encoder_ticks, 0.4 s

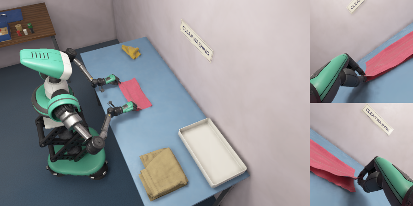R joints 47 61 -71 123 -30 -57 96, 553 -174 844, 68 2 -74, 74 3 68, 0, tips 13 41 123, 17 49 124, 6 45 63, -10 43 56, -22 42 51. L joints 66 57 -97 123 -30 -73 106, 530 158 823, 67 3 -74, -74 -4 -67, 0, tips 15 -38 126, 17 -51 125, 6 -45 63, -10 -43 56, -22 -42 51. Torso joints 206. Base. Camera 171 -1276 2320, 28 57 -77, 91 -42 2
2587,2744,1236,3443,1709,1395,3140,0,13,41,123,17,49,124,6,45,63,-10,43,56,-22,42,51,2801,2697,943,3449,1709,1214,3254,0,15,-38,126,17,-51,125,6,-45,63,-10,-43,56,-22,-42,51,206,0,0,2048

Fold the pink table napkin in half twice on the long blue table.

2573,2734,1232,3424,1683,1400,3156,0,20,70,108,23,21,107,6,44,64,-10,42,56,-21,42,51,2801,2697,943,3448,1708,1214,3255,0,20,-78,105,24,-16,104,6,-44,63,-10,-43,56,-21,-42,51,206,0,0,2048
